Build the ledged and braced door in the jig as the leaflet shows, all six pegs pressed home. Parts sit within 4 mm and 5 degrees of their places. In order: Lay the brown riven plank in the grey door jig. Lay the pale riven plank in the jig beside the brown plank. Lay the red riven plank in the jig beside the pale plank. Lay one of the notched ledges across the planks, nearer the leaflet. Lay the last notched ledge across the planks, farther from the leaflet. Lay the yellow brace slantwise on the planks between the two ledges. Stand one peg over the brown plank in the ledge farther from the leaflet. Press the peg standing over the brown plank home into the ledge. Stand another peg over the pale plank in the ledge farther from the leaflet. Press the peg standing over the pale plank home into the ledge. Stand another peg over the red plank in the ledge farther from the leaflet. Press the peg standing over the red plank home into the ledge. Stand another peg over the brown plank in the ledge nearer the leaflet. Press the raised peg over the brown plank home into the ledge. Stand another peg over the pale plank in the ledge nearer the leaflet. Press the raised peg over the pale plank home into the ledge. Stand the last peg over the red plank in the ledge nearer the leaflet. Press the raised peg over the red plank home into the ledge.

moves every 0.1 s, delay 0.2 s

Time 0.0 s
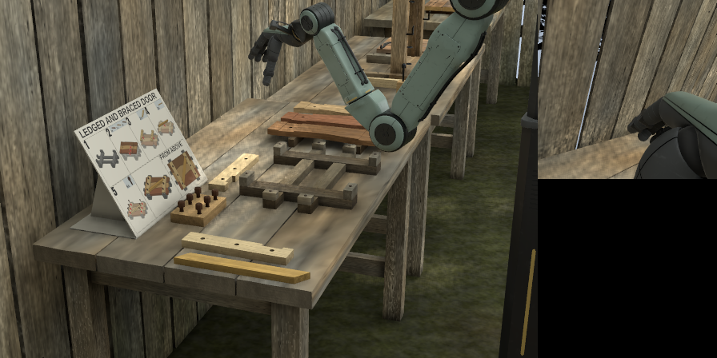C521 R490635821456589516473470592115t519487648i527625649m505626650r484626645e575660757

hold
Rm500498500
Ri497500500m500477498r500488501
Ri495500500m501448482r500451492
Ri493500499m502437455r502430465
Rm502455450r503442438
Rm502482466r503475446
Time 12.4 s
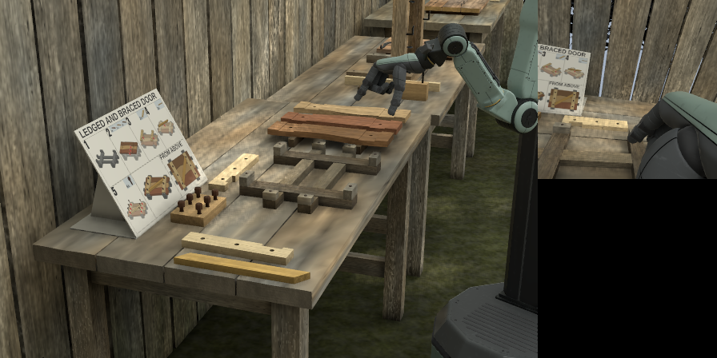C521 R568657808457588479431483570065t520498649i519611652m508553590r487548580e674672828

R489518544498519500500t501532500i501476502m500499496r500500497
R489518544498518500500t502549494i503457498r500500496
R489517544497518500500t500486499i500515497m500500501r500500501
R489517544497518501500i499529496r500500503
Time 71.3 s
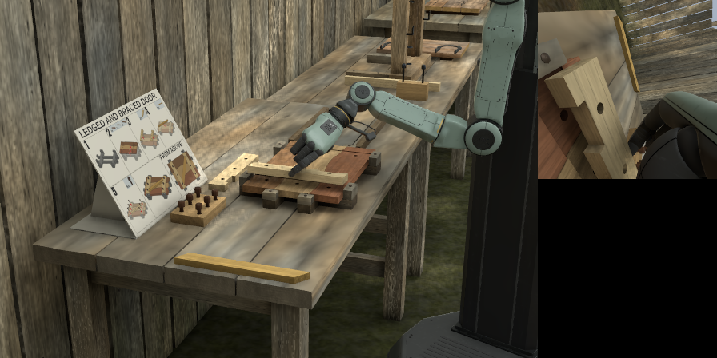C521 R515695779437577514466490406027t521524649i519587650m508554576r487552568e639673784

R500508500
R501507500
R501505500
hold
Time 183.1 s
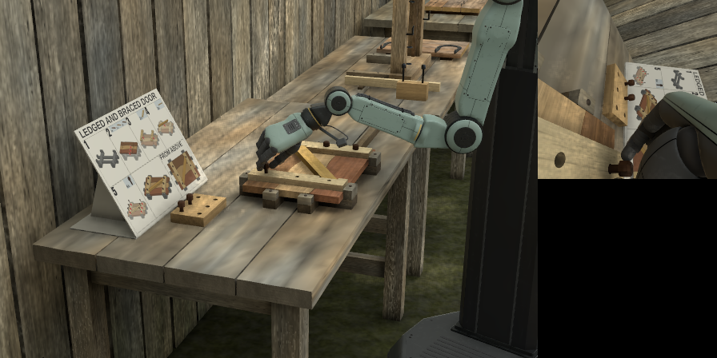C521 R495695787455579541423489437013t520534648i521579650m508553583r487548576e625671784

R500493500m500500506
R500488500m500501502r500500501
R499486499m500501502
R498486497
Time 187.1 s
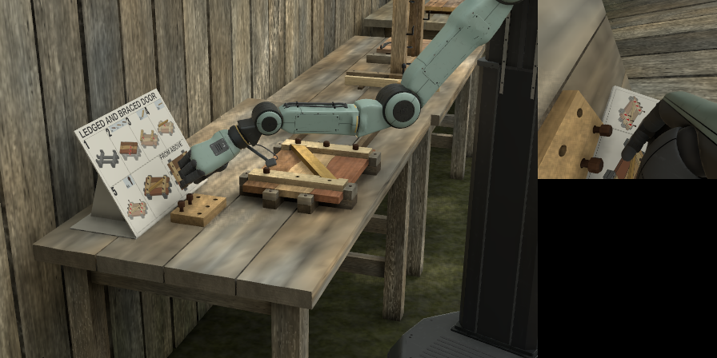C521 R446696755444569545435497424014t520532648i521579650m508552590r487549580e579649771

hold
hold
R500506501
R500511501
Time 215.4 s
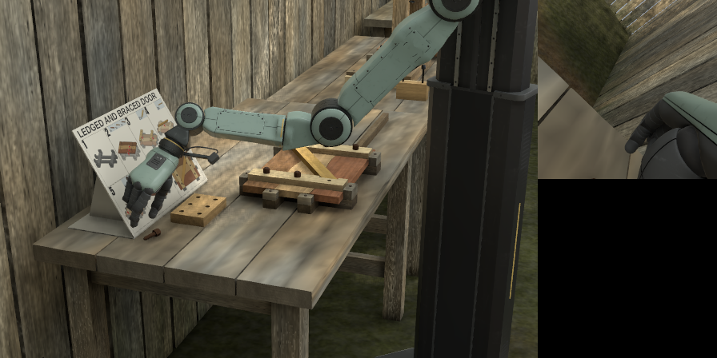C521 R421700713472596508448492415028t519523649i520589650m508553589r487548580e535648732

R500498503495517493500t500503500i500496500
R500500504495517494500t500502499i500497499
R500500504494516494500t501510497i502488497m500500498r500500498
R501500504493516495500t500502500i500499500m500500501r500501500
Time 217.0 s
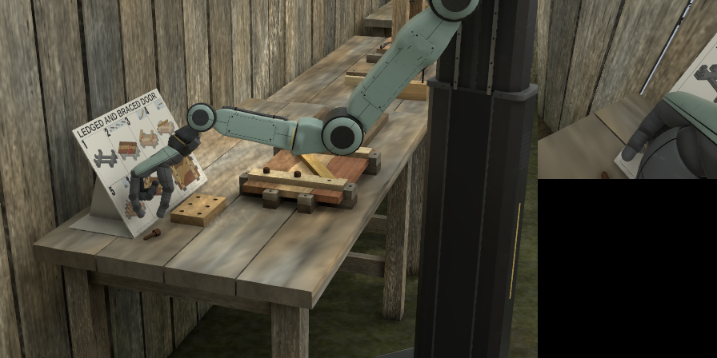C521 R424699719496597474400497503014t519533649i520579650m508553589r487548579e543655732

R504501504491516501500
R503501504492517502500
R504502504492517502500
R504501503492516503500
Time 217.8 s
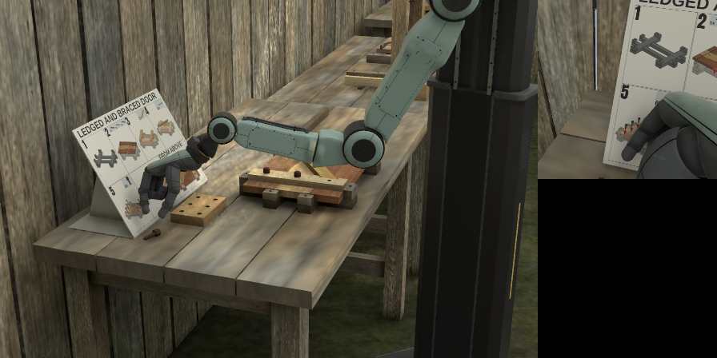C521 R427700722473586457415499552014t519533649i520579650m508553589r487548579e556662730

R503513501496510503500
R502514500498506502500
R501509500499503501500
hold
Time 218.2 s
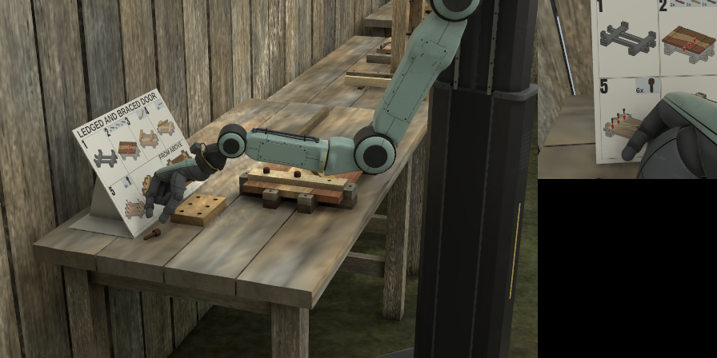C521 R428705723461581457426500567014t519533649i520579650m508553589r487548579e561665729

hold
R500505499500501500500
R501510497499502501500
R501512497499502501500
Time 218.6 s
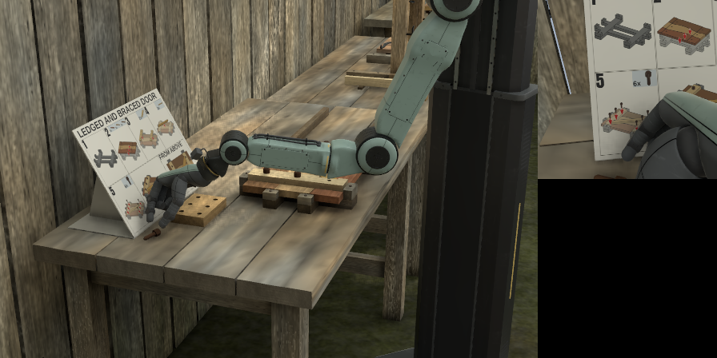C521 R428706723460581457427500568014t519533649i520579650m508553589r487548579e561665728

R500511498
R500509499
R500507500t500503500i500498500
R500505500t500506500i501495500
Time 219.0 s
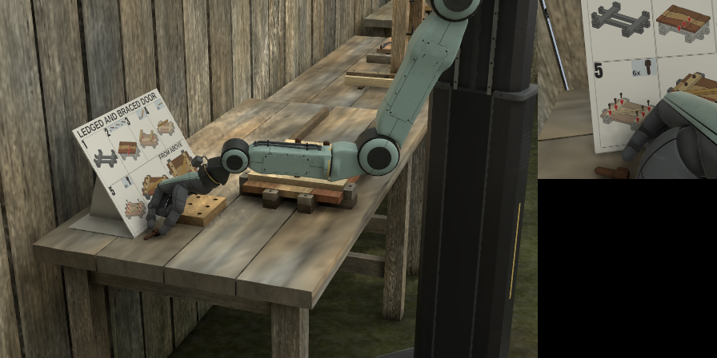C521 R428711722458580457428500570014t519533649i520579650m508553589r487548579e562665728

R500503500
Rt499506500i501495500
Rt498506499i500495500
Rt498506499i500495500
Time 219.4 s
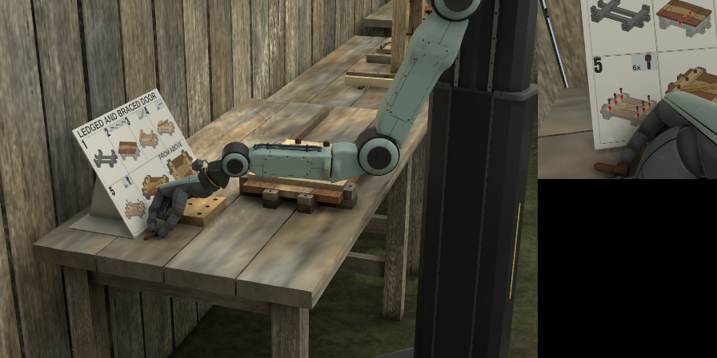C521 R428713722458580457428500570009t521536649i521575650m508552589r487548579e562665728

Rt498506499i500497500
Rt499510497i501492497m500500499r500500499
Rt500519494i503483494m500500496r500500496
Rt501526490i505475489
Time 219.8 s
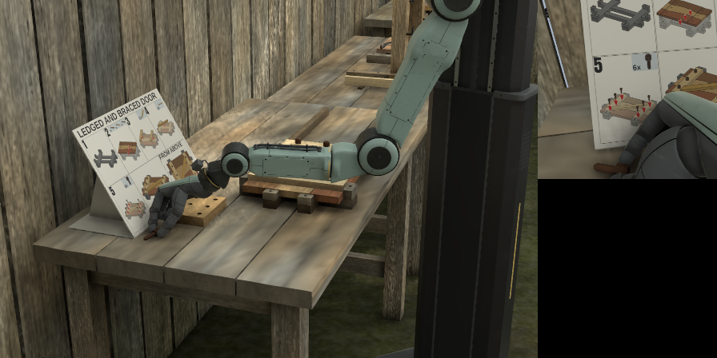C521 R428713722458580457428500570004t521539649i521572651m508552589r487548579e562665728

Ri504476490m500500496r500500496
Ri503475490m500500496r500500497
Rm500500496r500500497
R500500500m500500496r500501497
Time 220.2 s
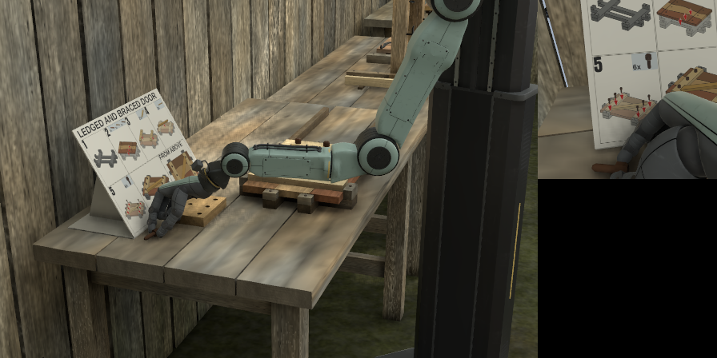C521 R428713722458580457428500570002t522541648i521571650m508553584r487549575e562665728

R500494500
R501486501t501521493i502478491m500500496r500501497
R508479503502500498500t501513496i500485494r500501497
R518475507505500495500t502510497i500488496m500501497r500501497
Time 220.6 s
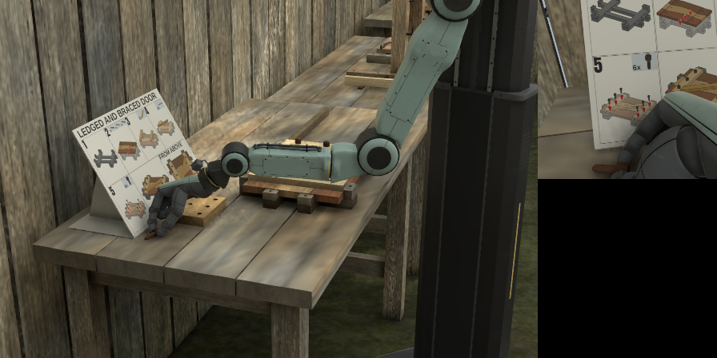C521 R428710722458580457428500570002t520541648i523571650m508553579r487550571e562665728

R529477512508500492500t502512497i501487496m500501498r500501498
R539481516511500489500t502515496i502484495r500501499
R544484518513500488500t502518494i503482493
R546487519513499487500t503520493i504480492
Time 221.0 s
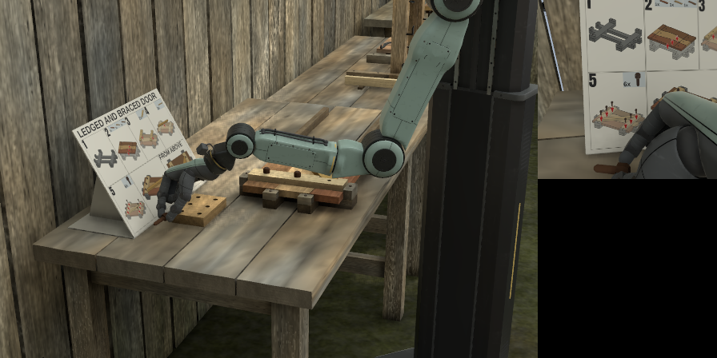C521 R438701727465587465429500570003t520540649i521571650m508554576r487551568e568667728

R546489519513499486500t503523492i504478491
R546490519514499486500t503525491i504475490
R546491519514500486500
R546491519514500486500
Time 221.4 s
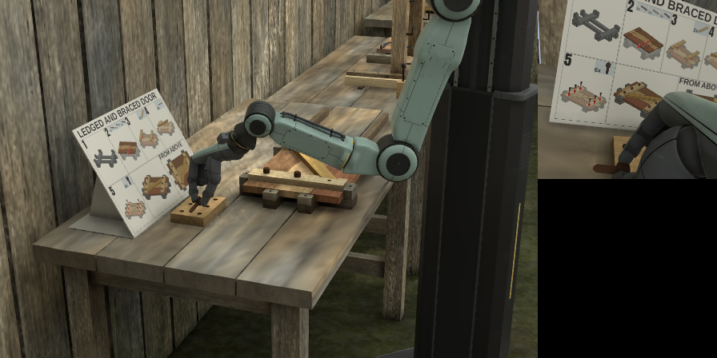C521 R459696736482597484428499570003t520541649i522571650m508554576r487551568e576670728

R546491519514500486500t504525491
R546491519513500486500
R546491519513500486500
R547492519514500486500
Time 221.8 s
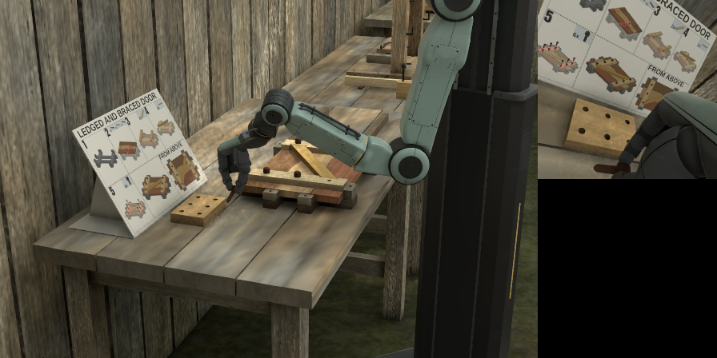C521 R482691747503600507428498569002t521541649i521571650m508554576r487551568e583671727

R547492519514500486500
R546493519514500486500
R546493519514500486500
R547494519514500486500
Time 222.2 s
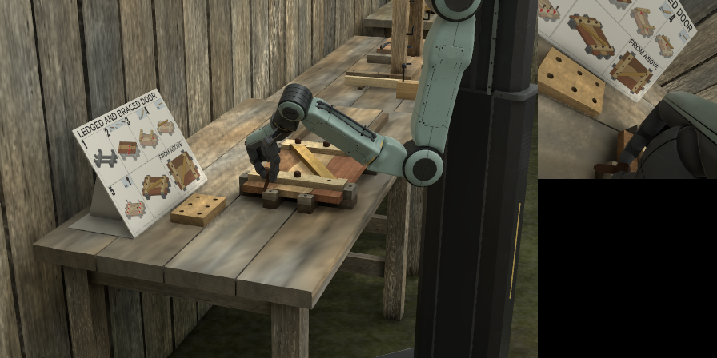C521 R501688755520595525427497569002t521541649i521571650m508554576r487551568e592673727

R547495519514500486500
R545496519514500487500
R541499517512501488500
R534502514510501490500
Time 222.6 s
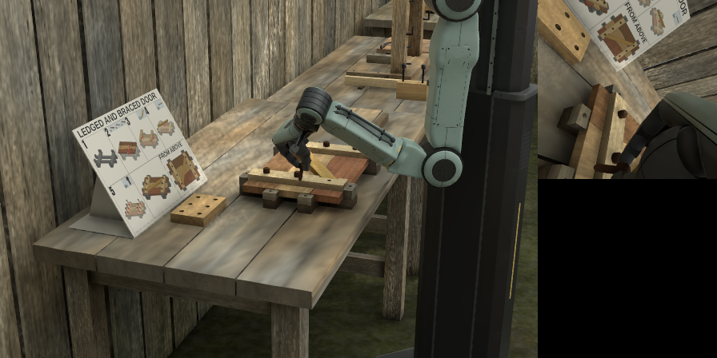C521 R525684766538580546427496568002t521541649i521571650m508554576r487551568e605673728

R522507509507500493500
R511511505504500496500t504522492i504478491
R504508502t503514496i503486495r500501499
Rt502511497i502489496
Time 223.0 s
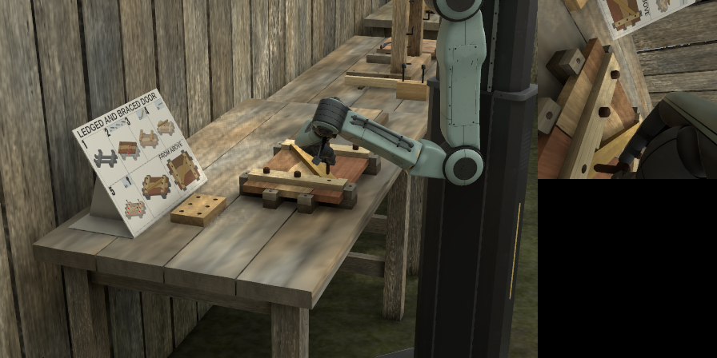C521 R536686771546570554427497568002t521541649i521571650m508554576r487551568e614672729

hold
hold
R499501500501500500500r500500501
R497503500
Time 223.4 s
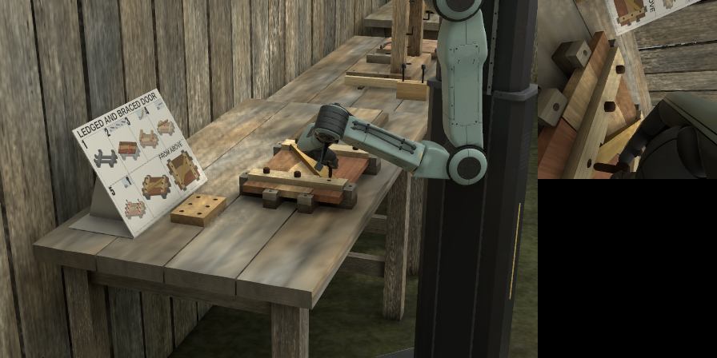C521 R536687771547570554427497568003t522540649i522571650m508554576r487552567e614672729

R498505500
R500505500
R500506500
R500506500
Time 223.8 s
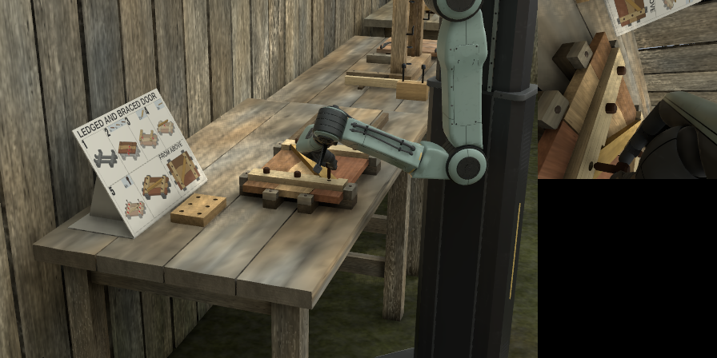C521 R535689771547569554427496568003t522540649i522571650m508554576r487552568e614672729

R500506500
R500507500
R500507500
R500506500
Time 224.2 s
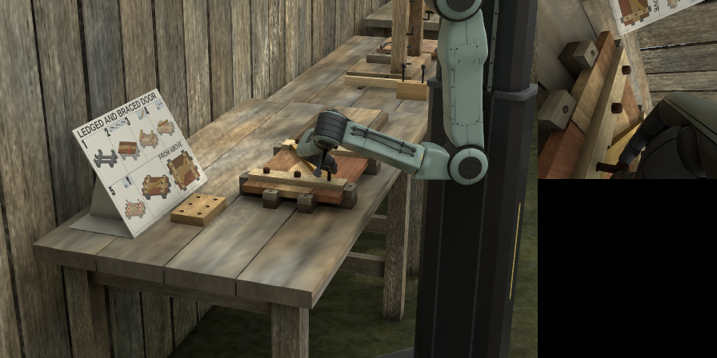C521 R535692771547569555427496568003t522540649i522571650m508554576r487552568e615672729

R500506500
R500506500t503514496i502486496
Rt504516495i503483494
Rt504519494i503481493
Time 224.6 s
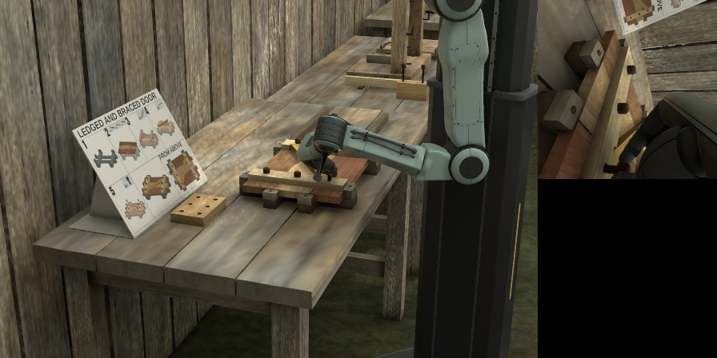C521 R535694771547570555427496568003t520541649i522571650m508554576r487552568e616672729

Rt504521493i503478492
Rt504524492i504476491
Rt503519494i503481493
Rt501506498i501494498
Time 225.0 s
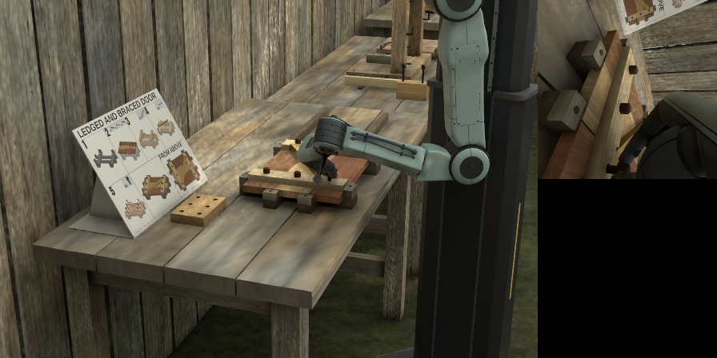C521 R535694771547570555427496568003t520541649i521571650m508554576r487552568e616672729

Rt500499500i499500500
Ri500501500
Rt501499500
Ri500501500
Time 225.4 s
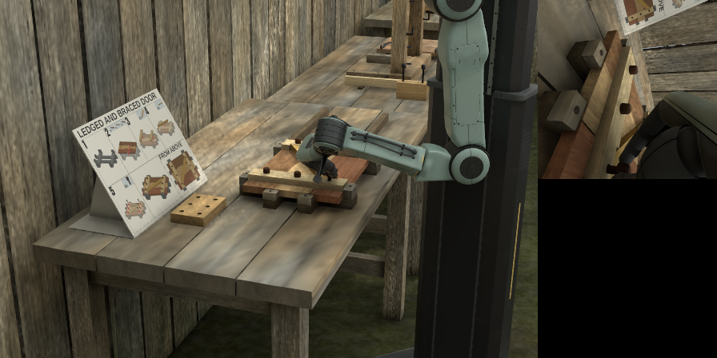C521 R535694771547570555427496568005t520539649i521572650m508554576r487552568e616672729

Rt501497500i500503500
Rt500494499i499507499m500499503r500498503
Rt499495500m500499505r500497507
Ri499503500m500497507r500497508
Rm500500508r500499507
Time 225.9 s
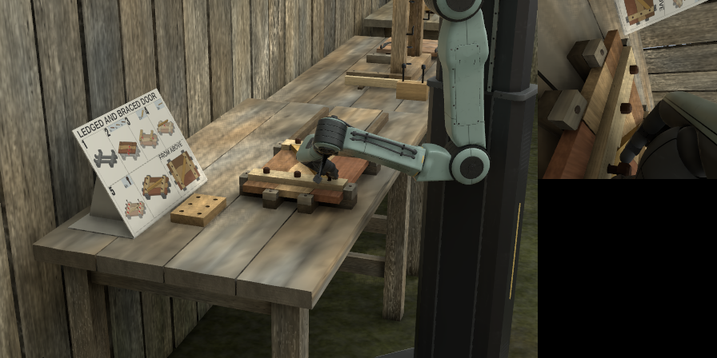C521 R535695771547570554427496568012t521534648i521577650m508553577r487551569e616672729

Rr500499505
R500499500m499502504
R500498500m499500503r500500502
R500496500m500500503
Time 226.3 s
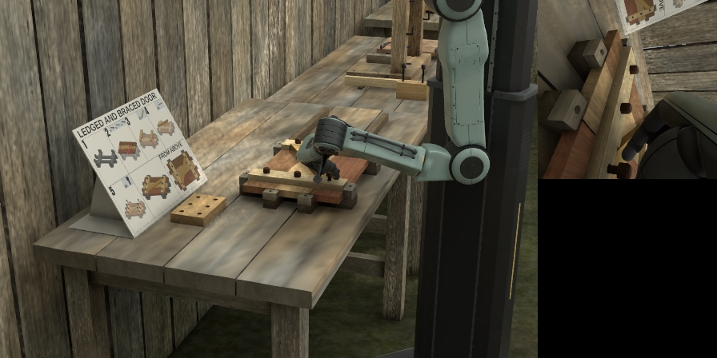C521 R535695771547570554427496568014t520532649i520579650m508552586r487548578e616672729

R500491500
R500488500
R498488502
R497489504
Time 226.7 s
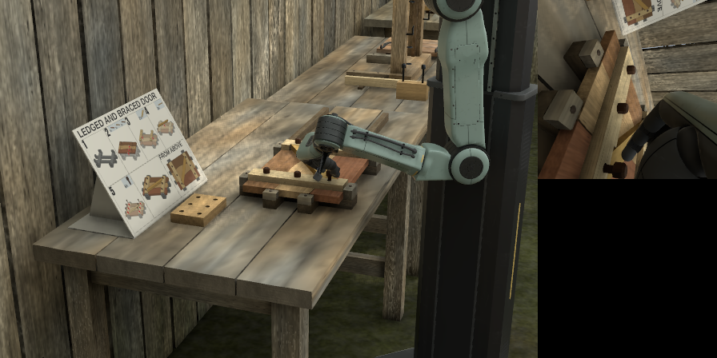C521 R535691771547570554427496568014t520532649i520579650m508552589r487549580e615672729

R494493506
R491498509
R492502508
R495504504
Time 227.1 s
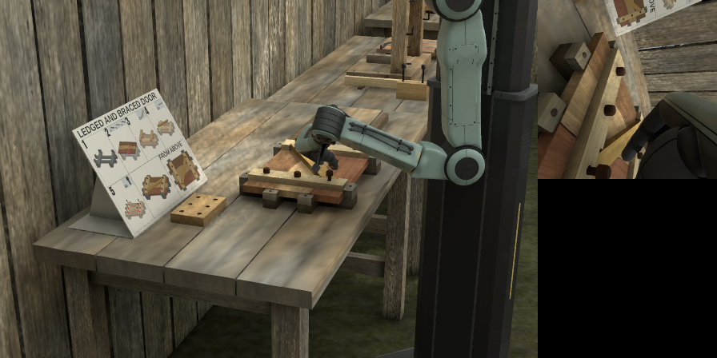C521 R533688773547570554427496568014t520532649i520579650m508552589r487549580e611673729

R498507501
R500509500
R500510500
R499511499
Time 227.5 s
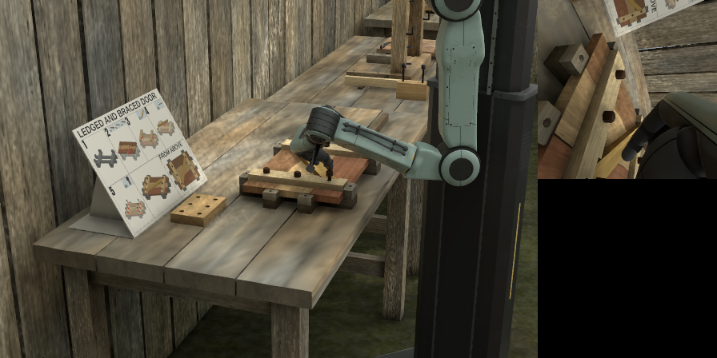C521 R531690775547569554427496568014t516533648i520579650m508552589r487549580e611673728

R499512499t507500500
R500514500t512501501
R500515501t516501501
R501516501t521502502
